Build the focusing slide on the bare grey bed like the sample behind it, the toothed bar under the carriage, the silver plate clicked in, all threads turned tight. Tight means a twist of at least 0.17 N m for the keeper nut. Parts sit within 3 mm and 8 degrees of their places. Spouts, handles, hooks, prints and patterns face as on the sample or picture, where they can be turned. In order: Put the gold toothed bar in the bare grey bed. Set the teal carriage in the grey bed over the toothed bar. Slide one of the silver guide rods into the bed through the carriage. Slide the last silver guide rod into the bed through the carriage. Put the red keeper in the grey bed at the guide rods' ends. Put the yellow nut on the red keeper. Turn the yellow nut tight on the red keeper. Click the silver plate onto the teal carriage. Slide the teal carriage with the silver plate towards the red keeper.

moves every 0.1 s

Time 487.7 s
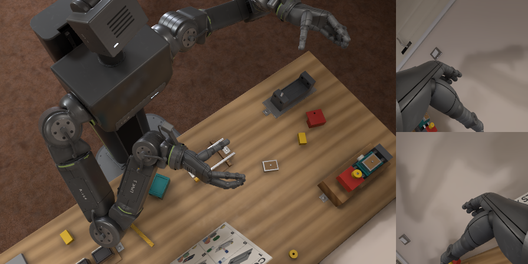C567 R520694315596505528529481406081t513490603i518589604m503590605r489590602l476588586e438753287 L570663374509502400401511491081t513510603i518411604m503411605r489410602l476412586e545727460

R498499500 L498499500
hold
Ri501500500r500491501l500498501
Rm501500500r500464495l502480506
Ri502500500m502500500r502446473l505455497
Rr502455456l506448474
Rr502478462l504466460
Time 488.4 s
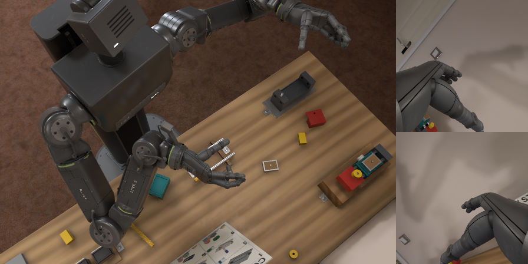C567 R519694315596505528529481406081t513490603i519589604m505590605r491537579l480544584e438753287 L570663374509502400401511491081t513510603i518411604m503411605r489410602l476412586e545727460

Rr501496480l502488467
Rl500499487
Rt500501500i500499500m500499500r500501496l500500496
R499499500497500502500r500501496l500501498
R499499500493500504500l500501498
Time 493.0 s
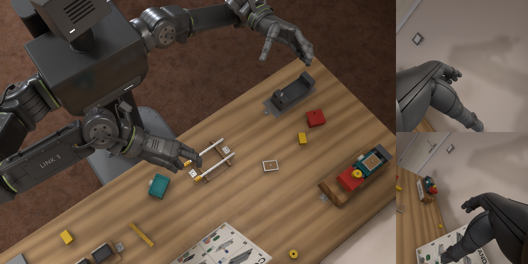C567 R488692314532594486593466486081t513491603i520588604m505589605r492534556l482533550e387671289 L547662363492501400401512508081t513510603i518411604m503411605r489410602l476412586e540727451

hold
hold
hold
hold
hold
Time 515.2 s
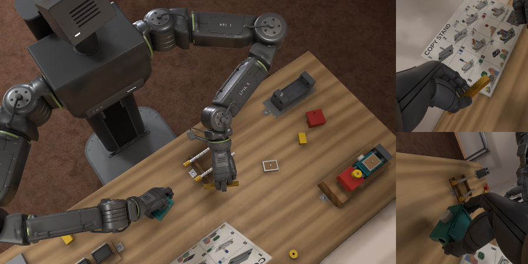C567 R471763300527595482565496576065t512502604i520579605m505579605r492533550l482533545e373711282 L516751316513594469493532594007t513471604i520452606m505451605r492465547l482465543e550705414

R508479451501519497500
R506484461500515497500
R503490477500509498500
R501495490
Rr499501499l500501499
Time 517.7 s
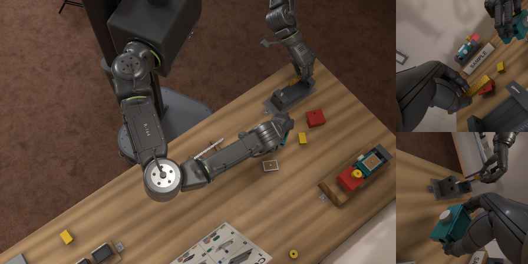C567 R564757359533594493538493592065t512502604i520578605m505579605r491535547l482535543e476710307 L585751407527594479448532579007t513472605i521452605m505452605r492464547l482465543e566705509

hold
hold
hold
hold
hold
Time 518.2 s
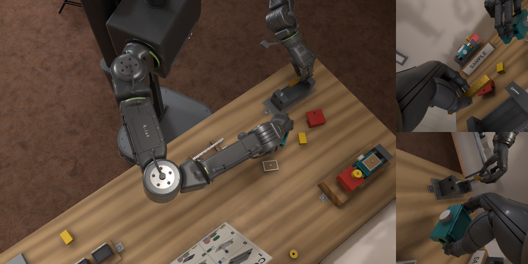C567 R564757358534594493538493592065t512502604i520578605m505579605r491535547l482535543e476710307 L585751407527594479448532579007t513472605i521452605m505452605r492464547l482465543e566705509

hold
L499504500503500502500
L500510501506499505500
L501516501509499509500
L501520501512499511500
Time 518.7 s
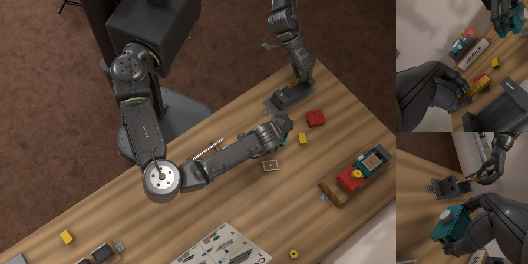C567 R564757358534594493538493592065t512502604i520578605m505579605r491535547l482535543e476710307 L586755407520597487445522580007t513472605i521452605m505452605r492464547l482465543e567705507

L501522501513499512500
L500522500513499512500
L500520500510499509500
L500517501507499506500
L500510501
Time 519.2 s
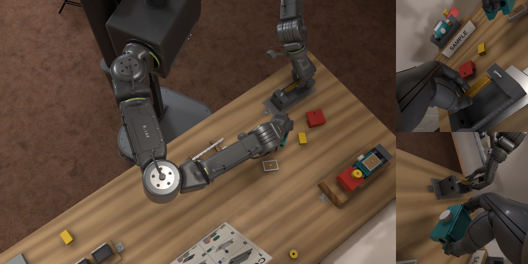C567 R564757358534594494538493592065t512502604i520578605m505579605r491535547l482535543e476710307 L586764408506600503442501581007t513472605i521452605m505452605r492464547l482465543e570704500

L499504501
hold
L499499501500500500500t502485495i498508497m500506498
hold
hold
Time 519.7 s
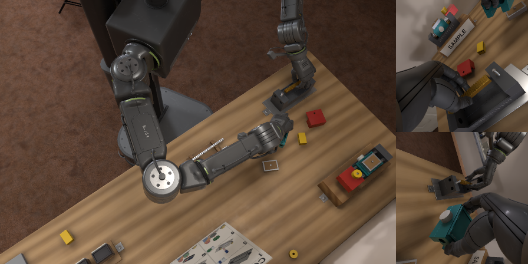C567 R564757358534594494538493592065t512502604i520578605m505579605r491535547l482535543e476710307 L586765408506600504442500581007t513472605i521452605m506451606r492464547l482465543e570704499

L498500500500500501500
L497502500
L497510500e501503498
L498517501e502507496
L499522501e502508496
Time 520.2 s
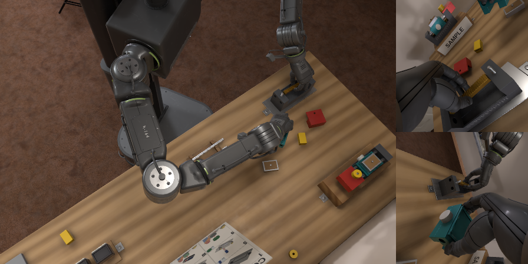C567 R564757358534594494538493592065t512502604i520578605m505579605r491535547l482535543e476710307 L585769408505600504442500581007t513472605i520452605m506451606r492464547l482465543e570705499

L499521501e501510496
L499519501
L499514500
L499507500
Rt501524498i499485500r500501500
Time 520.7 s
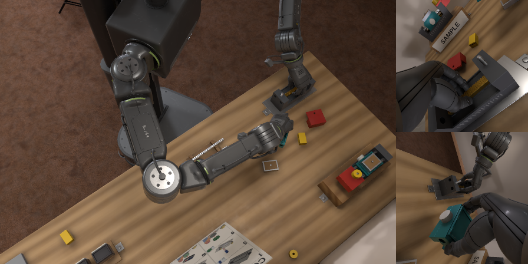C567 R564757358534594494538493592065t512502604i520578605m505579605r491535547l482535543e476709307 L585776408505600504442500581007t513472605i520452605m506452605r492464547l482465543e571709498

hold
hold
Lt501492498i499504499m499503499
Lt499500500i501500500m500501500
L499499501t500501500i500499500m500499500
L499497501t500501500i500498500m500498500
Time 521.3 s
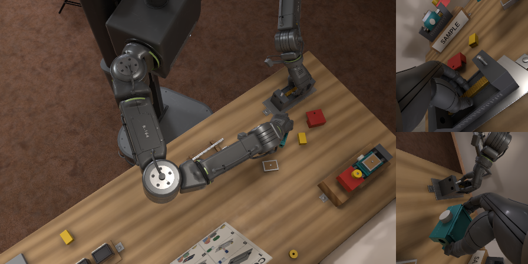C567 R564757358534594494538493592065t512501604i520578605m505579605r491536547l482535543e476709307 L585776408505600504442500581010t513474605i521451606m506451605r492464547l482465543e571709498

L499488501t500502500i500497500m500497500
R500497503500501500500 L499477501t500499500i500501500m500501500
R503487512500504501500 L499468501t500504500i500495500m500495500r500500501l500500501
R508477524500508502500 L503466501499501499500t500509500i499490500m500490500r500502503
R514470539500512502500 L517470502498506496500t500512500i499486500m500486500r500501502l500502504
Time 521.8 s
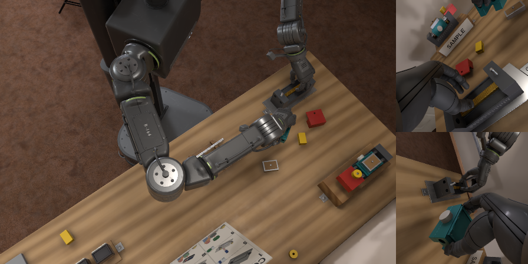C567 R566753363532595492544493590065t512501604i520578605m505578605r491536547l482535543e479707308 L586765408506600503443501582023t513479605i520443606m506443605r492465549l482465544e570705499

R519469550500515502500 L534477504496510493500t500508500r500502505l500501503e496489510
R522475558500516502500 L548485505495514490500r500500503l501502503e496491509
R524483562500516502500e552480534 L555491506495515489500r500500503l501501503e498495506
R524494563500517502500e554487540 L558495506495516488500r500500503
R524502563499517501500e554491547 L559497505495516488500r500500502
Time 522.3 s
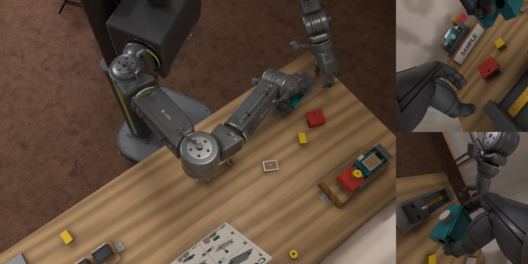C567 R577745388525596484564496576065t512501604i520578605m505578605r491536547l482535543e499698319 L608760409519598494463513592037t513485605i520436606m506436606r492466554l482468549e569701503

R522514561498517501500e551499551 L559500505496516487500l500500501
R520525556498517501500 L557501505496515487500r500500501
R515537544497516501500 L549500504497513488500
R510545530497515501500 L538501503498510490500l500500501
R504543516498510500500 L521501501
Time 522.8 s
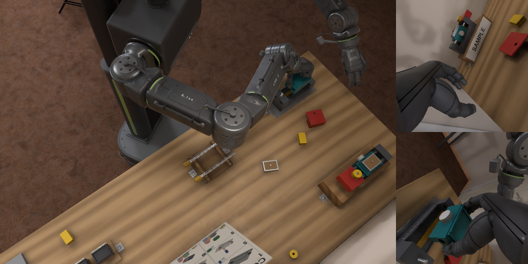C567 R585759408517595474581501559065t512501604i520578605m505579605r491536547l482535543e519702340 L631760411533593484485522596037t513485605i520436606m506436606r492466555l482468550e571707498

R500536506 L508500500
R498522500 L500499499500501498500
hold
hold
R499500500
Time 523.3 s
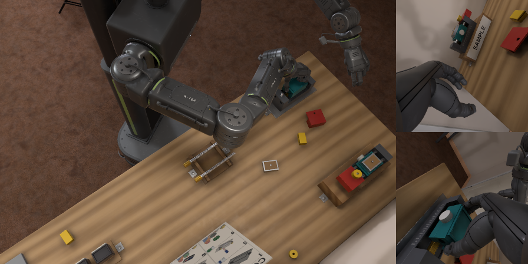C567 R585767409517595474582501557065t512501604i520578605m505578605r491536547l482535543e520708343 L633760411535592483487522597037t513485605i520436606m506436606r492466555l482468550e571709497

hold
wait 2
R498498499
L497498498
R498498499
hold
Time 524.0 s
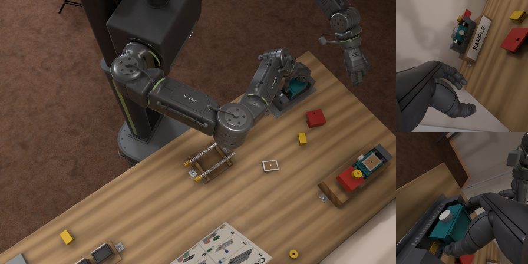C567 R585767409517595474582501557065t512501604i520578605m505578605r491536547l482535543e520708343 L632760410534592484487522597037t513485605i520436606m506436606r492466555l482468550e571709497

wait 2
R498500499499501500500
R498501498498501500500
R498505498
R498508499e501501502
R498510500
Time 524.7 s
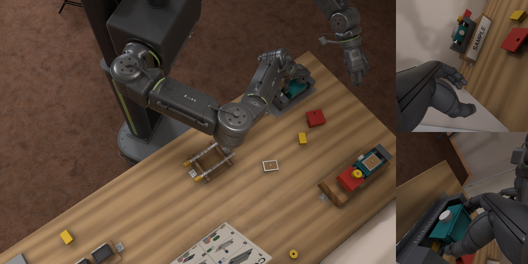C567 R585769408517595472583502556065t512501604i520578605m505579605r491536547l482535543e521709344 L632760410534592483487522597037t513485605i520436606m506436606r492466555l482468550e571709497

R499508500
hold
R499501499
hold
hold
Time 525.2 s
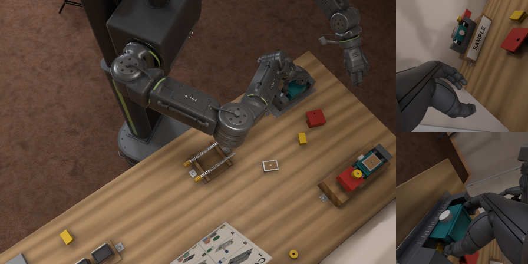C567 R585771408517595472583502556065t512501604i520578605m505579605r491536547l482535543e521710344 L632760410534592483487522597037t513485605i520436606m506436606r492466555l482468550e571709497

hold
Rt501512500i499492501m500494500 L499486500
Rt499500500i500499500m500499500 L499472500
R498498500t500499500i500501500m500501500 L499456500
R498497500t500499500i500502500m500502500 L499450500e500478499
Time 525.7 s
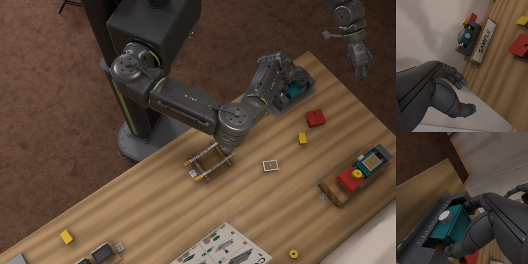C567 R585771408517595472583502556069t512498604i520579605m505579605r491536547l482535543e521710344 L633750411535592483487522597037t513485605i520436606m506436606r492466555l482468550e571706498

Rt500499500i500502500m500503500 L499452500
R499496500t500498500i500503500m500503500 L499461500
R499487499t500493500i500506500m500506500r500500501l500499502 L499476500
R499476499500500499500t500495500i500504500m500504500r500498505l501498503
R497463496503502497500m500502500r500499504l501498504
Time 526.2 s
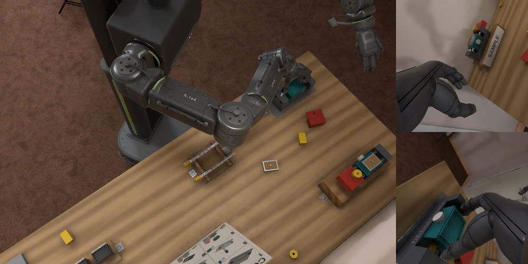C567 R585766408517594472583501556080t512493604i520585605m505585605r491535550l482533545e521708344 L633738411534592484486522597037t513485605i520436606m506436606r492466555l482468550e570699499

R495454492507504494500l500499502
R493449483511506492500r500500502l500500501e482482472
R490450474512507492500t500504500i500497500m500497500r500499504l500500504
R486463461513507492500t500510500i500491500m500492500
R482481452513507492500t500513500i500488500m500488500
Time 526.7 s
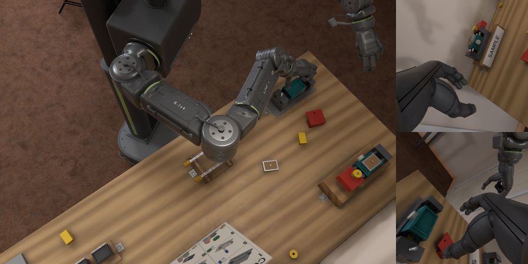C567 R581746398527595486587483547068t512499604i520579605m505580605r491534555l482533550e512701331 L633738411534592483487522597037t513485605i520436606m506436606r492466555l482468550e570699498

R481505449513506493500t500512500i500488500m500488500
R482523453513506493500t500513500i500488500m500488500
R487532464511506494500t500514500i500488500m500488500
R490530476509505496500t500513500i500488500m500488500e473528483
R494520488t500501500i500498500m500497500
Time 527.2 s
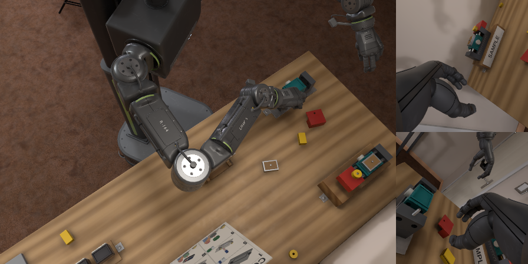C567 R575756382535594499588468535031t512518604i520560605m505562605r491534555l482533550e494713315 L633738411535592484486522597037t513485605i520436606m506436606r492466555l482468550e570699499

R497510496502501499500t501505499i499497499m500497499r500500499l501500499
R499502499t501500500i500497500m500498500r501500500
Rt500503500i500495500m500495500r500500501 L498499500
Rt500503500r500500501
Rt500507499i500498499m500497499r499500500
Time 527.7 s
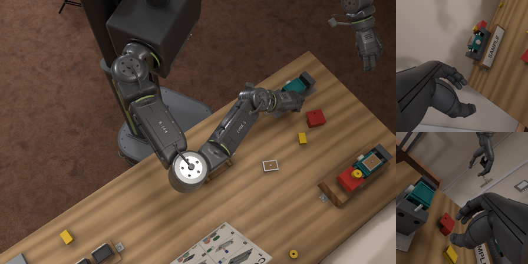C567 R575757381535594500588467534024t513521604i520557605m505558605r492534556l483533550e492715314 L633738411535592484486522597037t513485605i520436606m506436606r492466555l482468550e570699499

Rt500501500i500499500m500499500
R500499501t500503500i500498500m500498500 L499499501
Rt501510498i499494499m500494499r500500498l500500499
Rt500502500i500499500m500499500r501500500l500500501
Rt500497501i500502501m500501501l500500501
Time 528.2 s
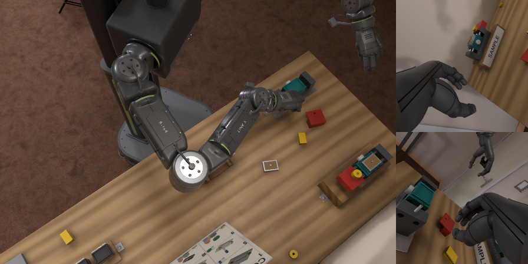C567 R575757381535594500588467534013t513528603i520553605m505554604r492533555l482533550e492715315 L633738411535592484486522597037t513485605i520436606m506436606r492466555l482468550e570699499

Rm500503501r500500501
hold
Ri500501500m500501500
B500500498
B502502492
R499500500 B504505482
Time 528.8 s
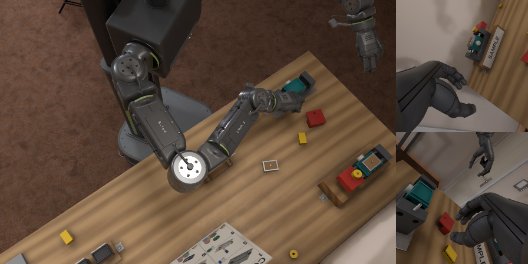C567 R575757380536593499588467533022t513522605i520556606m505557605r492533555l482533550e492715314 L633738409534592483488522597037t513485605i520436606m506436606r492466555l482468550e571699498

B506507472
B508509463
L499500500 B510511454
B512513446
B514515439
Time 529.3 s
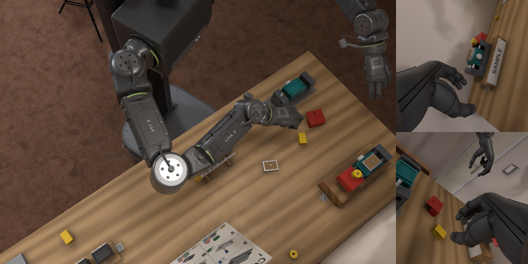C567 R572757365535594494593467518022t513522605i520556606m505557605r492533555l482533550e480715313 L634738384531592478504522597037t513485605i520436606m506436606r492466555l482468550e585699483

B516516432
B517517427
B517518423
B518519420
B519520417
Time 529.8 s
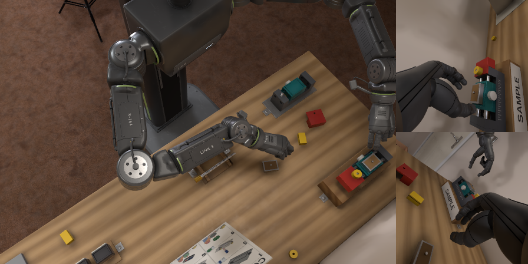C567 R561757340532594484594467492022t513522605i520556606m505557605r492533555l482533550e459715316 L625738341524592470530522593037t513485605i520436606m506436606r492466555l482468550e606699452

B519520416
B519520417
B519519419
B519518421
B517518424
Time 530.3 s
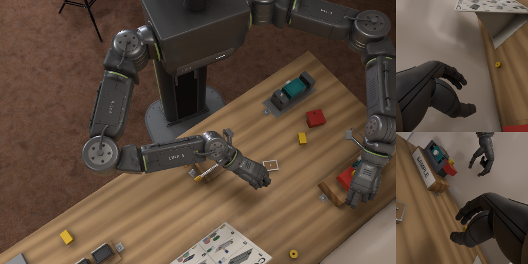C567 R542757318526594476587467465022t513522605i520556606m505557605r492533555l482533550e437715325 L604738300514592464557522579037t513485605i520436606m506436606r492466555l482468550e618699411

B516517429
B515515435
B513514442
B511512449
B509510458
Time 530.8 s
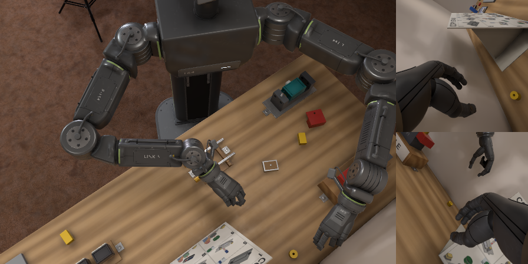C567 R524757306520594471578467446022t513522605i520556606m505557605r492533555l482533550e423715337 L580738275506592462572522565037t513485605i520436606m506436606r492466555l482468550e618699379

B507508467
B505506476
B503504485
hold
hold
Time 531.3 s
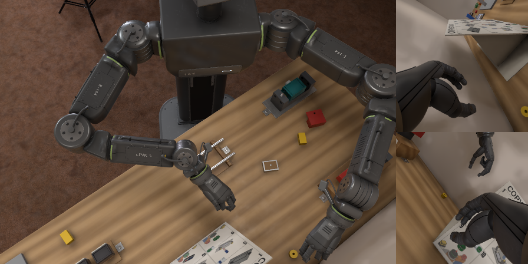C567 R518757304518594470574467442022t513522605i520556606m505557605r492533555l482533550e418715342 L573738269503592462576522561037t513485605i520436606m506436606r492466555l482468550e617699368

hold
hold
hold
L500514501505500500500
L501530501510500501500
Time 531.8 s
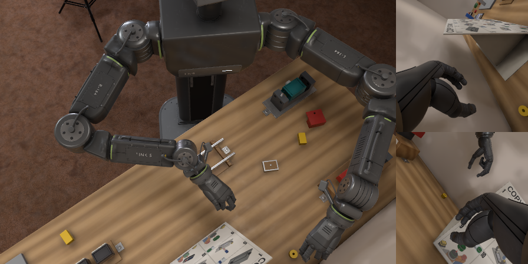C567 R518757304518594469574467442022t513522605i520556606m505557605r492533555l482533550e419715341 L573741269503594465576520561037t513485605i520436606m506436606r492466555l482468550e616700368

L501547500515500502500
L501557500518500502500
L501562500520500502500e474525475
L502562501520500502500
L501553501516500501500
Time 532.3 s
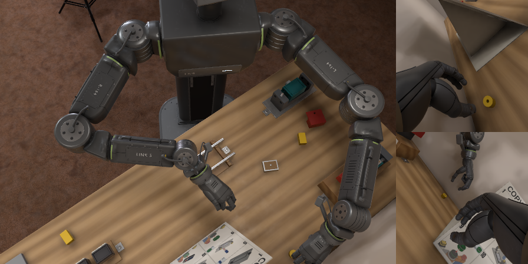C567 R518757304518594469574467442022t513522605i520556606m505557605r492533555l482533550e419715341 L574766270500600492576505565037t513485605i520436606m506436606r492466555l482468550e608710359

L500542501511500501500
L500525501506500500500
L500511502
hold
hold
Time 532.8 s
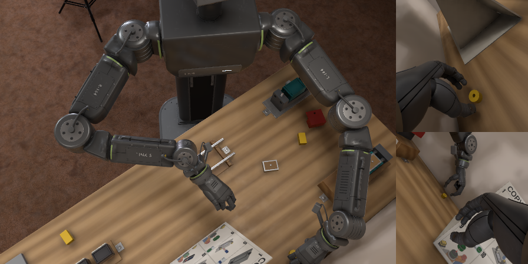C567 R518757304518594469574467442022t513522605i520556606m505557605r492533555l482533550e419715341 L574775270500600500576500565037t513485605i520436606m506436606r492466555l482468550e602716355

hold
L497510500
L494521498t500495500i500504500m499504500
L494525499t500493500i500506500m499506500
L496521500t500493500i500506500
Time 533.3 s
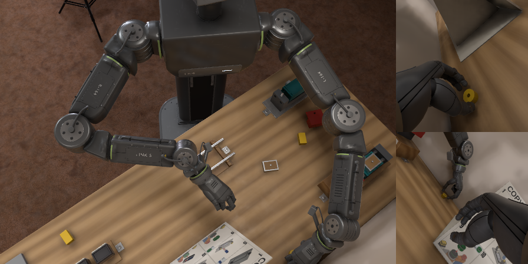C567 R518757304518594470574467442022t513522605i520556606m505557605r492533555l482533550e419715342 L573782269500600500576500565028t513481605i520440606m505440606r492466555l482468550e599719354

L498512501t500493500i500506500m500506500
Lt500494500i500506500m500506500
Lt499494500i500506500m500506500
Lt500499499i500502499m500506499
Lt500493498i500503499m500502499
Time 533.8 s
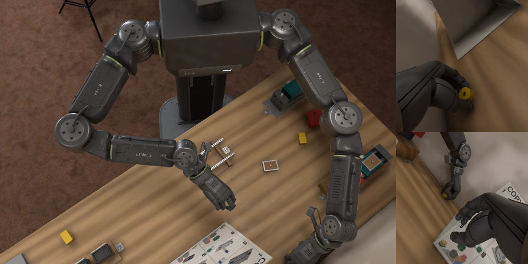C567 R518757304518594469574467442022t513522605i520556606m505557605r492533555l482533550e419715342 L572784269500600500576500565020t512478606i520445606m505446606r492466555l482468550e598721354

Lt501488496i499505498m500503498r500500499l500499498
Lt501485496i499506499m500503498r500500497l501500498
L500497502t501488497i499505499
L498486504498499500500l501500498
L496473507495498500500i499507498m500505498r499500498e521481510
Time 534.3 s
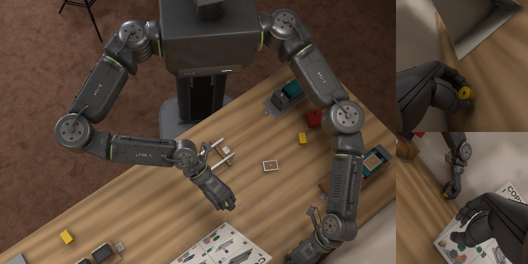C567 R518757304518594470574467442022t513522605i520556606m505557605r492533555l482533550e419715342 L572782269500600499576501565018t513475605i520444606m505445605r492466552l483467548e599721354

L488461517489496499500r499500498l500500498
L481457528484494500500r500500498l500500498
L474456537480493501500t502488497r500500498
L470459541480493502500t502486496i499508498m500506498r500500498l500500498
L471466538483495503500r500500498l500499498
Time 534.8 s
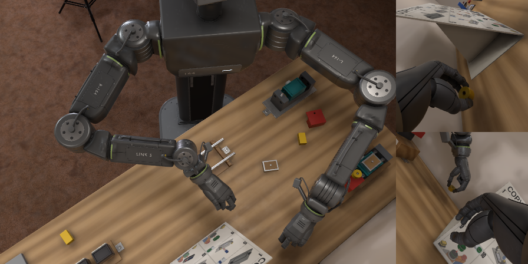C567 R518757304518594469574467442022t513522605i520556606m505557605r492533555l482533550e419715342 L564764281502596473569518570017t513475605i521445606m505445605r492466549l482467545e616704367

L474474532487497503500r500499498
L483484520492498502500
Le504502505
hold
hold
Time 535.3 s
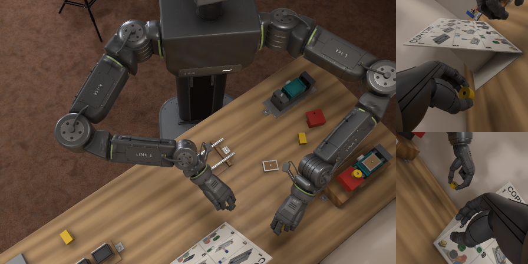C567 R518757304518594470574467442022t513522605i520556606m505557605r492533555l482533550e419715341 L558759287500593464567527570017t513475605i521445606m505446605r492465548l482466544e621702373

L499499501r500499499l500499499
hold
B494501500
B483503500
L500498503499500500500 B469505500
B456507500
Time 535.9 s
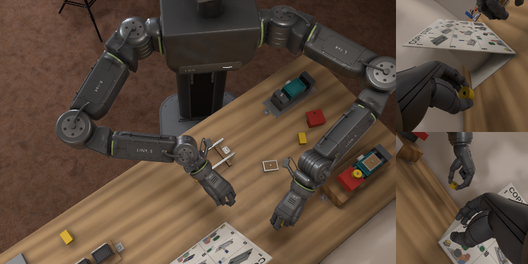C567 R519758309518594470574467442022t513522605i520556606m505557605r492533555l482533550e419715348 L559759293500594465567526570017t513475605i521445606m505446605r492464547l482465543e622702380

B447509500
B440510500
B437511500
B437511500
B441510500
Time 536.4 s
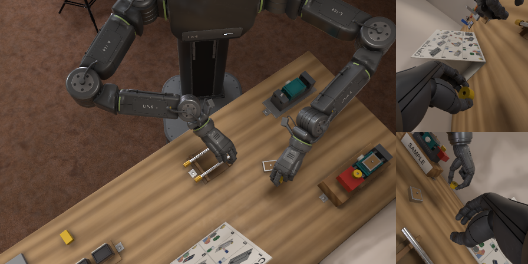C567 R521757342518593469574467442022t513522605i520556606m505557605r492533555l482533550e421715379 L561758326500593464567527569017t513475605i521445606m505446605r492464547l482465543e624702411

L499500500 B446509500
B455507500
B467506500
B480503500
B491503500
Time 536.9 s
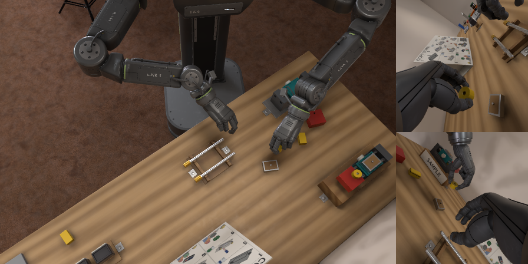C567 R523757364518593469574467442022t513522605i520556606m505557605r492533555l482533550e423715401 L562758348500593464567527569017t513475605i521445606m505446605r492464547l482465543e625702432

B494509500
B488522500
B479535499
B473544500
Lt503486496i498508498 B470549500
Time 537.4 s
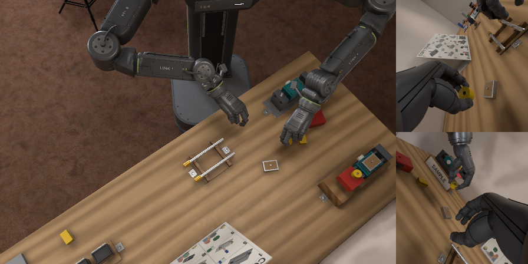C567 R534757372518593470574467442022t513522605i520556606m505557605r492533555l482533550e435715410 L574758356500593464567527569017t513475605i521445606m505446605r492464547l482465543e638702442

B470548500
B473542500
B480532500
B488520500
hold
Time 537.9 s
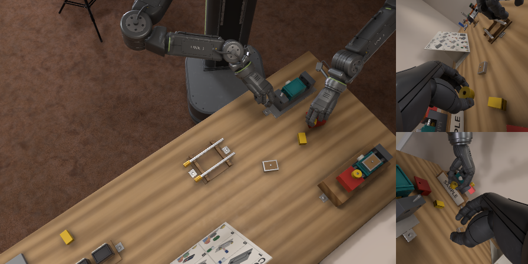C567 R554757387517594469574467442022t513522605i520556606m505557605r492533555l482533550e453715425 L594758371499593464567527569017t515475605i520445606m505446605r492464547l482465543e656702455

hold
Lt500486496m500505498
hold
hold
hold
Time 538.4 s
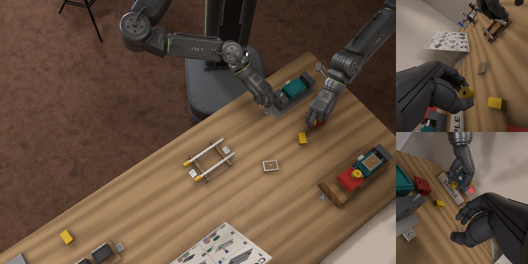C567 R553757387518594470574467442022t513522605i520556606m505557605r492533555l482533550e453715424 L593758370500593464567527569017t514475605i520445606m505446605r492464547l482465543e656702456

hold
hold
R487501492500501499500
R475502484501503499500
R462503474501505498500
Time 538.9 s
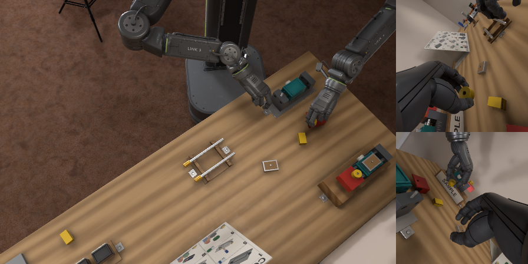C567 R550758384518594470573466441022t513522605i520556606m505557605r492533555l482533550e451715426 L593759370500593464567527569017t514475605i520445606m505446605r492464547l482465543e656702456

R454504468501506498500 Lt499486496
R450505465501507499500
R449506464501507499500e480492514
R449506464501507499500
R449507464501507498500
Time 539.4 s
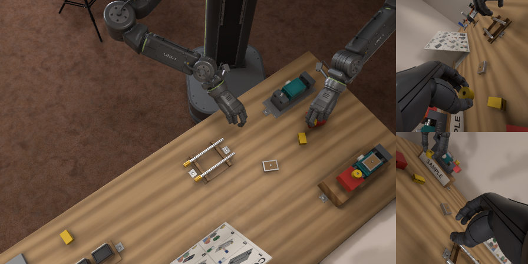C567 R529760369517594470566466433022t513522605i520556606m505557605r492533555l482533550e440713433 L593759370500593464567527569017t513475605i520445606m505446605r492464547l482465543e656702456

R449508464502507498500
R449509464502507497500
R449511464503506496500
R452514467503506496500e501486498
R463517474502505497500e505492495
